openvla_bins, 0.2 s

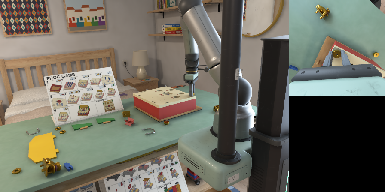R 278 -16 1300, 6 95 29, -44 29 -85, 27. Base. Camera 502, -7 -95 -29

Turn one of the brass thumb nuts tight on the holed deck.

128 128 128 132 199 151 34 128 128 128
